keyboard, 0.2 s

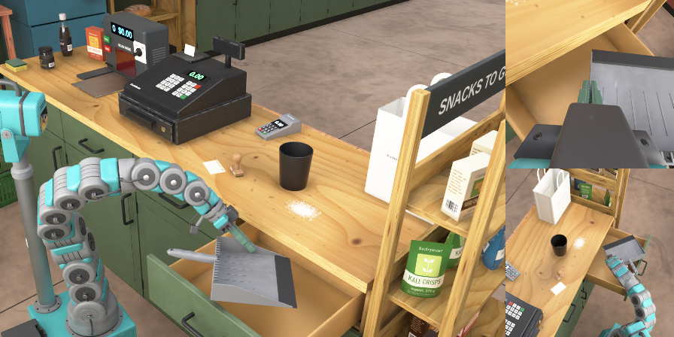R 38 1004 1271, 68 72 -11, 1 -17 -99, 3. Camera 1181, 2 50 86, 100 -4 0

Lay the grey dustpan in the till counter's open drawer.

> d20 f21 w18 k1 q2 x3
